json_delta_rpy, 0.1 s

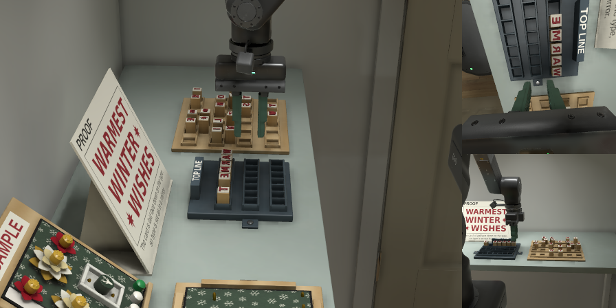R 511 -90 77, 0 1 -100, 100 0 0, 27. Base. Camera 501 1077 597, 3 -90 -44, -100 -4 1

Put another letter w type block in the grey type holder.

{"arm": {"position": {"x": -6.4, "y": -24.2, "z": -1.0}}}
